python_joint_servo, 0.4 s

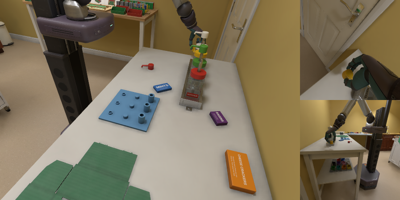R joints -25 53 8 87 -79 11 82, 597 313 933, 1 0 -100, 94 35 1, 26, tips 15 25 124, 23 67 126, 6 65 126, -10 42 61, -21 40 55. Torso joints 781. Base. Camera 586 -705 1289, -18 76 -63, 96 29 7
arm.servo_j([-0.439, 0.924, 0.143, 1.525, -1.372, 0.197, 1.432])
arm.gripper.move(0.026)
arm.move_thumb(0.015, 0.025, 0.124)
arm.move_index(0.023, 0.067, 0.126)
arm.move_middle(0.006, 0.065, 0.126)
arm.move_ring(-0.010, 0.042, 0.061)
arm.move_little(-0.021, 0.040, 0.055)
torso.move(0.781)
base.move(0.000, 0.000, 0.000)

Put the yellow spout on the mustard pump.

arm.servo_j([-0.314, 0.691, 0.293, 1.572, -1.056, 0.511, 1.282])
arm.gripper.move(0.011)
arm.move_thumb(0.014, 0.030, 0.123)
arm.move_index(0.023, 0.065, 0.125)
arm.move_middle(0.006, 0.062, 0.124)
arm.move_ring(-0.010, 0.041, 0.062)
arm.move_little(-0.021, 0.040, 0.056)
